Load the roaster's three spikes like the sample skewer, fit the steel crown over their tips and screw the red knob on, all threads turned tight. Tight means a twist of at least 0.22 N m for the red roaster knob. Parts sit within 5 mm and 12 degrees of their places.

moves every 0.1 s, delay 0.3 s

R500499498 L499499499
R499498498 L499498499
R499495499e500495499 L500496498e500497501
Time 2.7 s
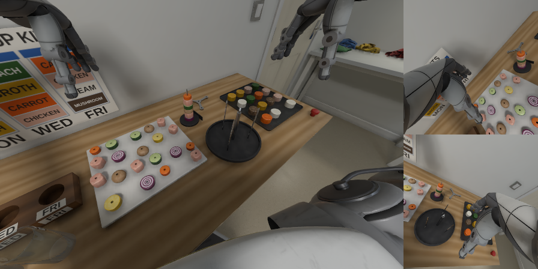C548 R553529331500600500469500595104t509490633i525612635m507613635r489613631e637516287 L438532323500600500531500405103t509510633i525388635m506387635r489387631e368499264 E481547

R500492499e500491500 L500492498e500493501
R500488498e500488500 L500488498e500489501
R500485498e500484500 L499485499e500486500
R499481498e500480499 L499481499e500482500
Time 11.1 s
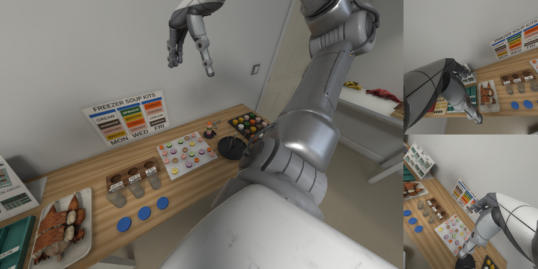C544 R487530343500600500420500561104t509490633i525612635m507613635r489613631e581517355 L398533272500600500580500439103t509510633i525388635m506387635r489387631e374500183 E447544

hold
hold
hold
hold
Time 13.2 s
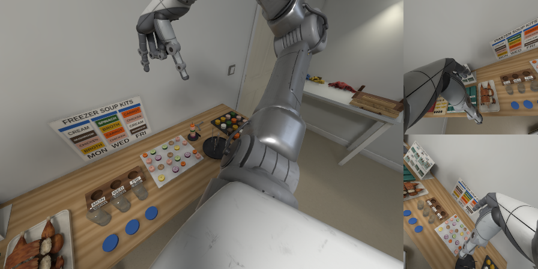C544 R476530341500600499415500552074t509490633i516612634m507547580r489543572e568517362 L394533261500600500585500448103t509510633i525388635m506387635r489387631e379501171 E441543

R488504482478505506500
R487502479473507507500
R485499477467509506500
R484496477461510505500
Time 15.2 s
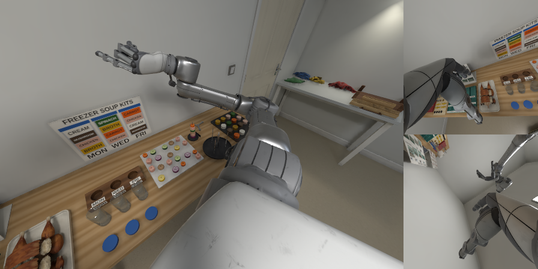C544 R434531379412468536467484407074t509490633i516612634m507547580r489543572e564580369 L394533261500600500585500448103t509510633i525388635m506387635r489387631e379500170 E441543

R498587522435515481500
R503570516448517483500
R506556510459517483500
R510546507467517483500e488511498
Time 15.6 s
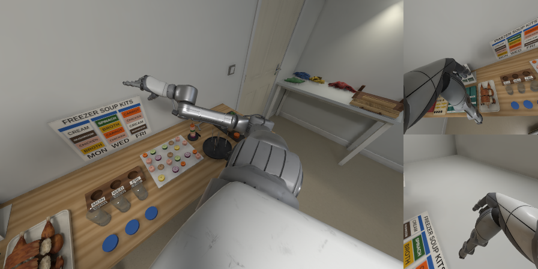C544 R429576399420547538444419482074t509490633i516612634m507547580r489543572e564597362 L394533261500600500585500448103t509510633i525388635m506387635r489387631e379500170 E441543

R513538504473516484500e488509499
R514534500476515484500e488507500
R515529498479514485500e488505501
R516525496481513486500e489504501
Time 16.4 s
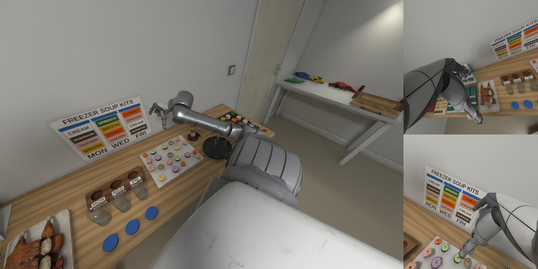C544 R441615402460592498433472569074t509490633i516612634m507547580r489543572e557608359 L394534261500600500585500448103t509510633i525388635m506387635r489387631e379501170 E441543

R510508494493505493500e493501502
R508505495495504494500e494501501
R505503496497503496500
R502501497
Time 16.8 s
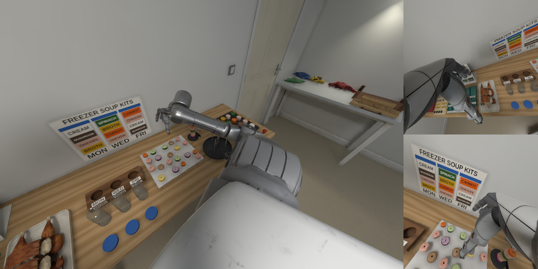C544 R446622399472595487440494580074t509490633i516612634m507547580r489543572e555609359 L394533261500600500585500448103t509510633i525388635m506387635r489387631e379500170 E441543

hold
R501498498500500500500
hold
hold
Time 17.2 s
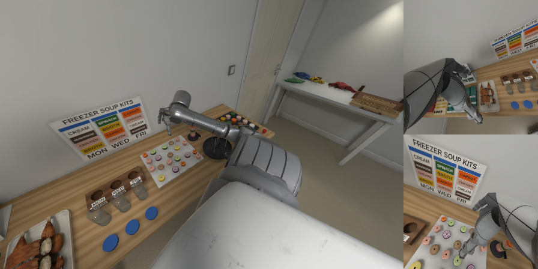C544 R448624398476596484443500582074t509490633i516612634m507547580r489543572e554610359 L394534261500600500585500448103t509510633i525388635m506387635r489387631e379500170 E441543

hold
R500499498
R500498497
hold
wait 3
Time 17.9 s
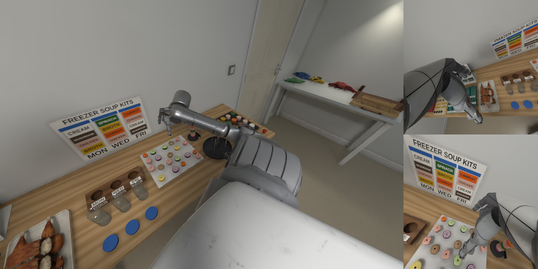C544 R448624397476596483443500582074t509490633i516612634m507547580r489543572e554610359 L394534261500600500585500448103t509510633i525388635m506387635r489387631e379501170 E441543

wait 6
R495500497t500504501i500493502
R488503496t501507501i500489502
R479513494t501510500i500487501
R473525493500501500500t502510500i500488500
R473535493t502510500i500490500
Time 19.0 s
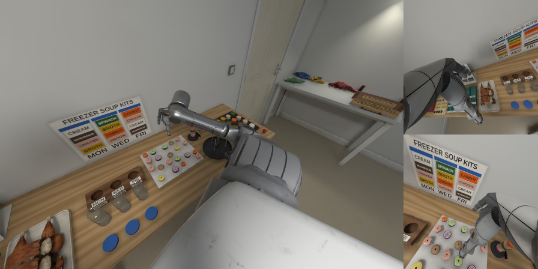C544 R447624397476596483443500582070t509492634i516609635m507547580r489543572e553610359 L394534261500600500585500448103t509510633i525388635m506387635r489387631e379501170 E441543

R477542494500501500500t502510500i500490500
R481546495500502500500t502511500i500496500
R485547495t502510500i500496500
R488549495t501504500i500496500
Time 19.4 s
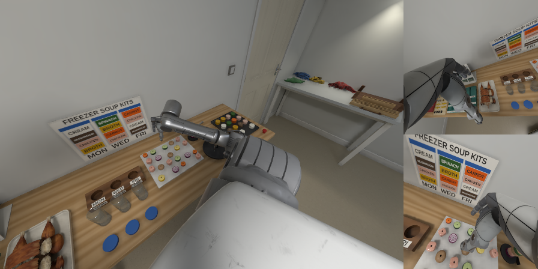C544 R436636395476596483443500582050t511505634i516593636m507547580r489543572e544616357 L394534261500600500585500448103t509510633i525388635m506387635r489387631e380501170 E441543

R491550496501502500500t500503500
R495548498t500506499i501493499m500500499r500500499
R498543498t500498500i500499500m500499500r500500499
R500531498t500500501i500501500m500499500r501500500
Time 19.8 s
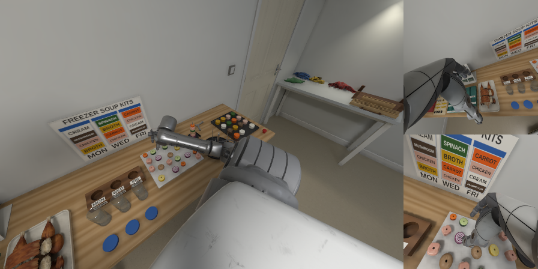C544 R429657394476596483445501583037t513514634i516587636m507547580r489543572e538625350 L395534261500600500585500448103t509510633i525388635m506387635r489387631e379500170 E441543

R501519499t500498500m500500501r500500501
R501508500t500501500
hold
hold
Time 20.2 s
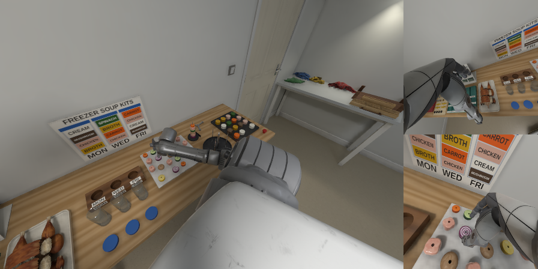C544 R428673393476596484446501584035t513515634i516585635m507546580r490543571e535631344 L395534261500600500585500448103t509510633i525388635m506387635r489387631e380500170 E441543

hold
R501504499
R502509498
R502517498
R502522499t500501500i500498500e497505495
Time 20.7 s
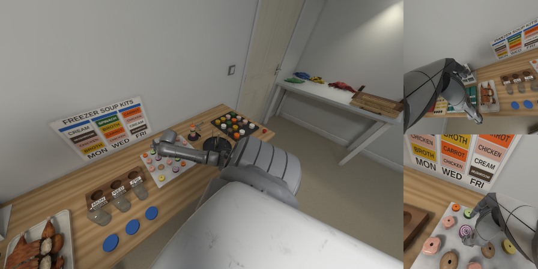C544 R428675393476596484446500584034t513516634i516586635m507547581r489543572e535631343 L394534261500600500585500448103t509510633i525388635m506387635r489387631e380500170 E441543

R502519499t501504500i500495500e497504496
R501512499t501508500i500492500e497503497
R501505499t502510500i500495500e497501498
R500501499t501503500i500495500e498500499
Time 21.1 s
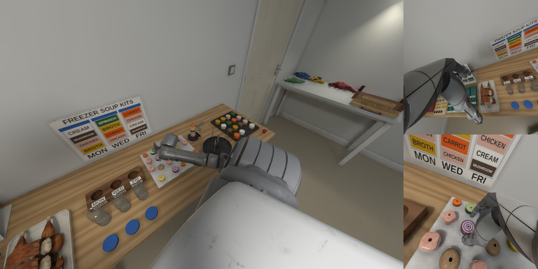C544 R428683393476596484446501584033t513516634i516585635m507547581r489543572e534633341 L394533261500600500585500448103t509510633i525388635m506387635r489387631e380500171 E441543

Rt501502500i500495500e498500500
Rm500500499r500500499
Rt500506499i501493499m500500497r500500497
Rt500510498i501490498m500500496
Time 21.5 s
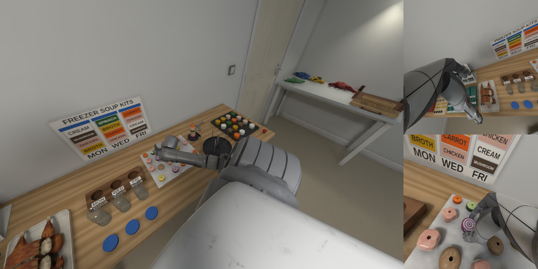C544 R428685393476596484446500584024t514523634i516579636m507547581r489543572e534633340 L394533261500600500585500448103t509510633i525388635m506387635r489387631e380500170 E441543

Rt500510498r500500497
Rt501512498i501488498m500500497r500500497
R502495499t501512498m500500497r500500497
R503489499t501512498m500500497r500500497
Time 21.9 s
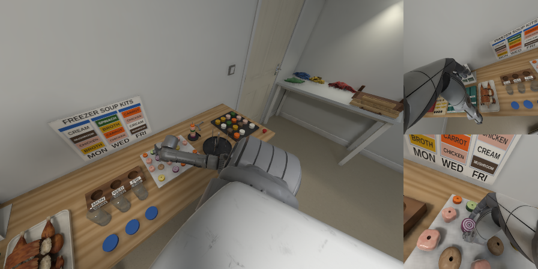C544 R428685393476596484446500584022t514524634i517576636m507547577r489543569e534633340 L394533261500600500585500448103t509510633i525388635m506387635r489387631e380500171 E441543

R511481502500501501500t501512498i501489497m500500497r500501497
R524473505500502501500t501511498m500500497r500501497
R536470507500503500500t500510498m500500497r500501497
R543470508500504500500t500511498m500500497r500501497
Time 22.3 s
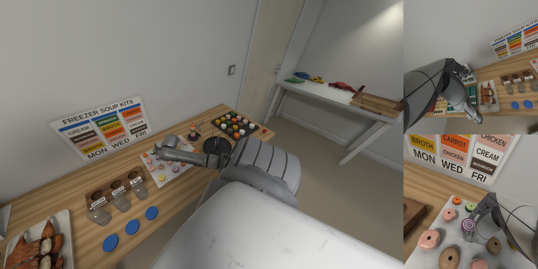C544 R429682393476596484446500584021t514525634i517576636m507547574r489543565e535633340 L394533261500600500585500448103t509510633i525388635m506387635r489387631e380500170 E441543

R546472509500505500500t500512498m500500497
R547473510500505500500t500512498m500501498r500501498
R548475510500505500500t500512498m500501498r500502499e539481503
R548477510500505500500t500512498m500501499
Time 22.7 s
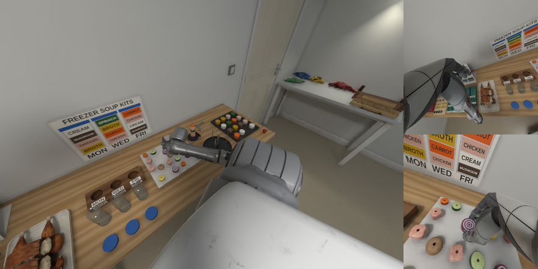C544 R445670397474596486451500587021t514524634i516575635m507547570r489545562e548629342 L395533261500600500585500448103t509510633i525388635m506387635r489387631e379500170 E441543

R549478510500505500500t500512498
R550478510500505499500t500512498
R550480510499505499500t500512497
R550481510499505500500t500512497
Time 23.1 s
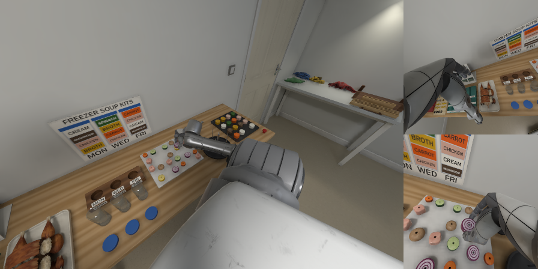C544 R465660401473596488458499591021t514525634i516576635m507548568r489547560e565622341 L394533261500600500585500448103t509510633i525388635m506387635r489387631e379500170 E441543

R550482510500505500500t500512497
R550483510500505500500t500511498
R551484510500505499500t500511498
R552486510500505499500t500511498
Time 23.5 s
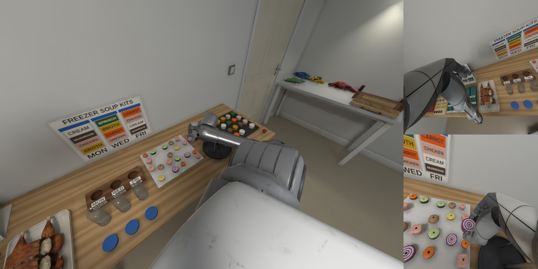C544 R487652406472595489465500594021t514525634i516576635m507548568r489547560e581613338 L394533261500600500585500448103t509510633i525388635m506387635r489387631e379501170 E441543

R552487511500505500500t500512498
R552489511500505500500t500512498
R552492510501505500500t500512498
R553495510501505499500t500512498
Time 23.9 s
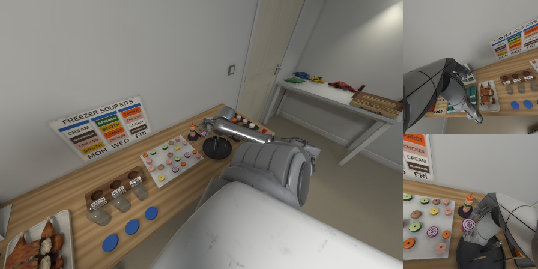C544 R509646411472595491472500596021t514525634i516576635m507548568r489547560e595604332 L394533261500600500585500448103t509510633i525388635m506387635r489387631e379501170 E441543

R551498510500505499500t500512498
R548503510500505500500t500512497
R539506508t500512497
R526506504t500512497
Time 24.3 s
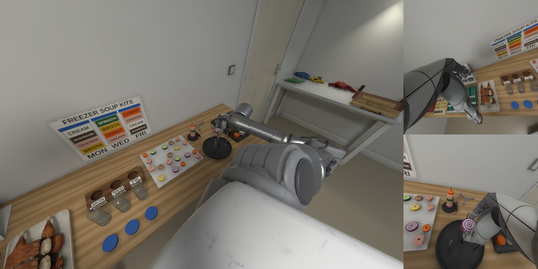C544 R531643416471596494479500598021t514525634i516576635m507548568r489547560e605596324 L394533261500600500585500448103t509510633i525388635m506387635r489387631e379501171 E441543

R514504502500501499500t500511498
Rt500511498
Rt500511498
R500499498t500512498
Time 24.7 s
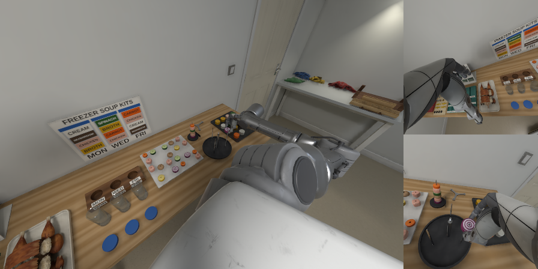C544 R545646419470595495482500598021t514525634i516576635m507548568r489547560e609592320 L394533261500600500585500448103t509510633i525388635m506387635r489387631e378501170 E441543

Rt500512498
R500501498t500512498
R500503498t500511498
R500506498t500511497
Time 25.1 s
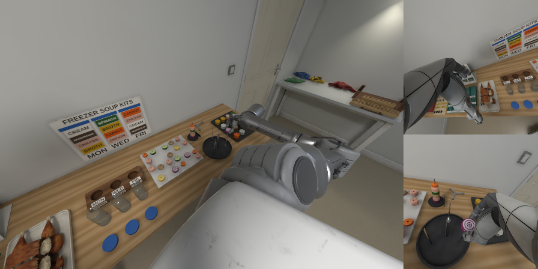C544 R546646419471596495483500599021t514525634i516576635m507548568r489547560e609592319 L394534261500600500585500448103t509510633i525388635m506387635r489387631e379501170 E441543

R500508498t500512497
R500512498t499512497
R500518498t499511498
R500526499t499511498
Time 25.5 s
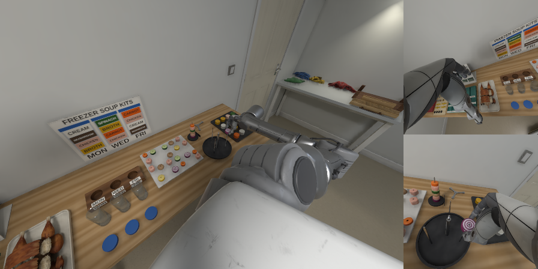C544 R546649419471596495483500599021t514525634i516576635m507548568r489547560e609593319 L394533261500600500585500448103t509510633i525388635m506387635r489387631e379501170 E441543

R500535499t499511498
R500541498t499511498
R500542498t499511498
R500541498501500500500t499511498
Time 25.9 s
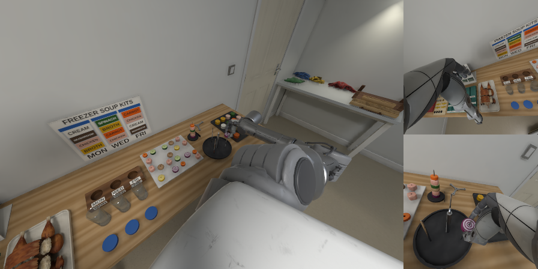C544 R546659419471596495483500599021t514525634i516576635m507548568r489547560e606598319 L394533261500600500585500448103t509510633i525388635m506387635r489387631e379501171 E441543

R500539499t499511498
R501531499t500506499i501494499
R500520498t500501500i500501500
R500511498t500499500
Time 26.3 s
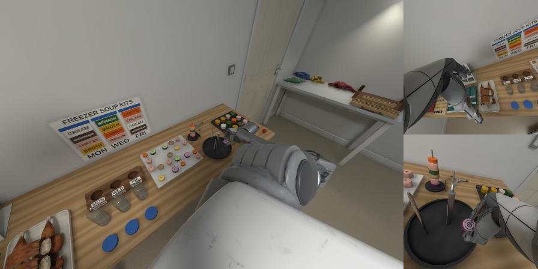C544 R546677419471596495483500598021t514525634i516576635m507548568r489547560e601607318 L394533261500600500585500448103t509510633i525388635m506387635r489387631e379501170 E441543

hold
Rt500499500i500500499
Rt500498500i500501500
Rt499495500i500504500
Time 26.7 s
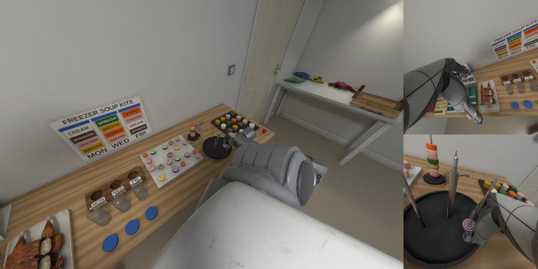C544 R546685419471596495483500599024t514524634i516578635m507548568r489547560e597612318 L394533261500600500585500448103t509510633i525388635m506387635r489387631e379501170 E441543

Rt499494500
Rt499494500
Rt499494500
R501496498t499497500i500498500
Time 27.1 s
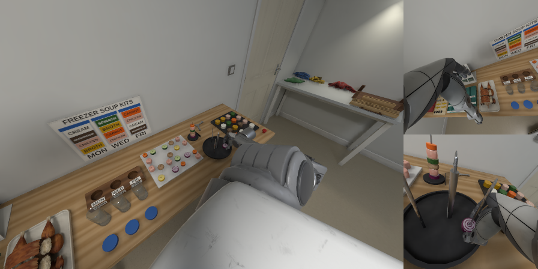C544 R546685419471596495483500599026t514523634i516581635m507548568r489547560e597612318 L394533261500600500585500448103t509510633i525388635m506387635r489387631e379501171 E441543

R501490498
R500477499t500502500m500499504r500499503
R501464499m500498507r500497507
R501454499t500502500m500498508r500497507
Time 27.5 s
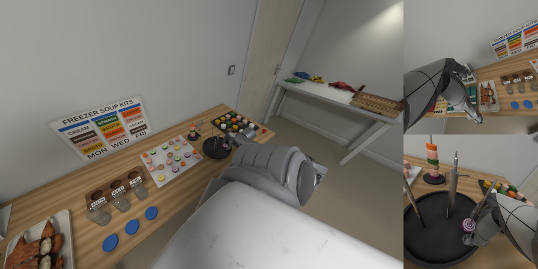C544 R546685419471596495483500599031t513518634i516581635m507548568r489547560e597612318 L394533261500600500585500448103t509510633i525388635m506387635r489387631e379501170 E441543

R500449498i500501500m500500507r500498507
R497447499t500501500m500501505e516470507
R494449500r500500503
R483455502m500500502
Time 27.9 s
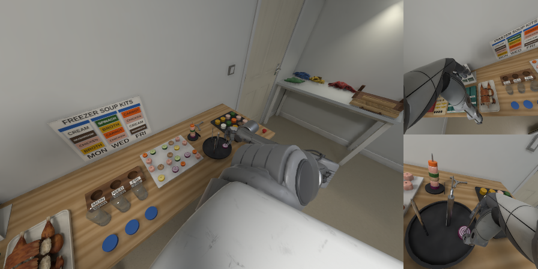C544 R546669419471596495483500599027t514520634i516580635m507546575r489544567e602606317 L394533261500600500585500448103t509510633i525388635m506387635r489387631e379501170 E441543

R469464505r500500501
R457475507500499500500
R451486508
R449493508
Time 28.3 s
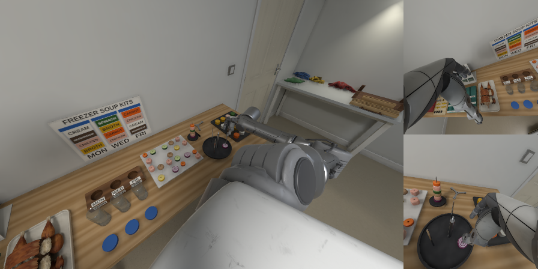C544 R540649420471596496483500599028t514520634i516581635m507547579r489544571e607596321 L394533261500600500585500448103t509510633i525388635m506387635r489387631e378501171 E441543

R449498508500499501500
R449502508
R450505508
R449508507501499500500
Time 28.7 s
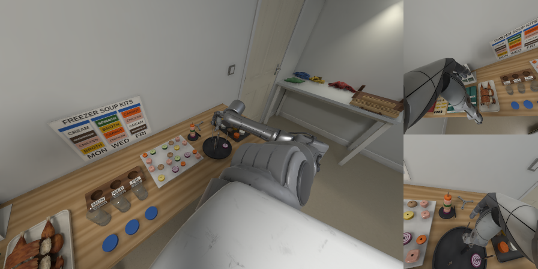C544 R520644424471596495482500598028t514520634i516581635m507547580r489544571e599598332 L394533261500600500585500448103t509510633i525388635m506387635r489387631e379501170 E441543

R450511507
R451513508
R452516508
R453519507500499500500
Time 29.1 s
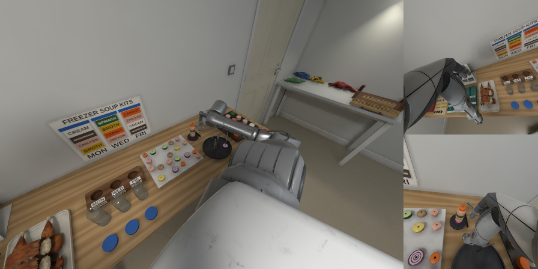C544 R498647428471596494481500598028t514520634i516581635m507547580r489544571e584605343 L394533261500600500585500448103t509510633i525388635m506387635r489387631e379501170 E441543

R454521506
R456525506e455515508
R458529506501500501500e455515505
R464532505
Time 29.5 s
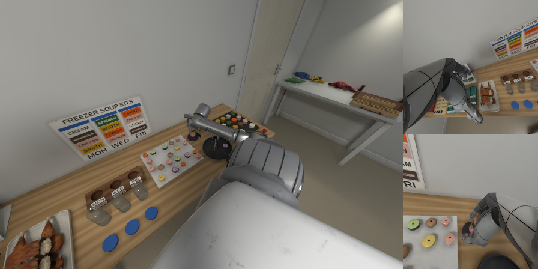C544 R477655432472596493480501598028t514520634i516581635m507547580r489544571e566612351 L394533261500600500585500448103t509510633i525388635m506387635r489387631e379500170 E441543

R472536504
R482533502
R492524500501499500500
R499513498
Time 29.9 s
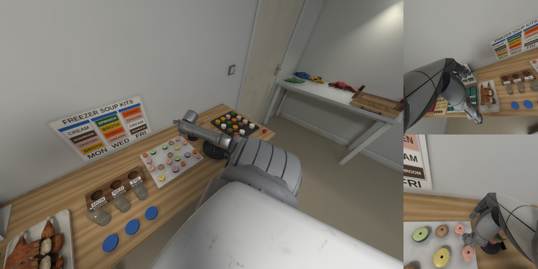C544 R460668436471596493479500598028t514520634i516581635m507547580r489544571e548619353 L394534261500600500585500448103t509510633i525388635m506387635r489387631e379500170 E441543

R501505498
hold
hold
hold
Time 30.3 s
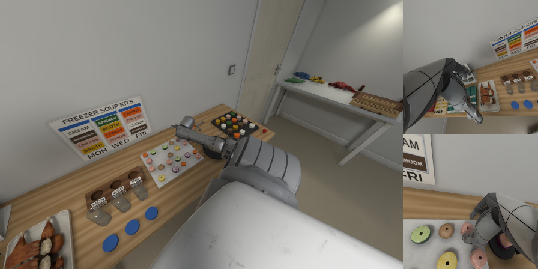C544 R456678436472596494478500598028t514520634i516581635m507547580r489544571e540622352 L395533261500600500585500448103t509510633i525388635m506387635r489387631e380500170 E441543

R501505499
R501511498t500501500i500499500
R501513498t501504500i500495500
R501512499500501500500t501507500i500492500
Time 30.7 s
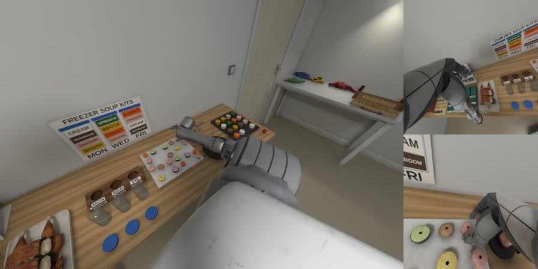C544 R456678436471596494478500598028t514520634i516581635m507547580r489544571e539623352 L394533261500600500585500448103t509510633i525388635m506387635r489387631e379500170 E441543

R501507499t502510500i500490500
Rt500503500i500497500
Rt500498500
Rt500501499i501496499
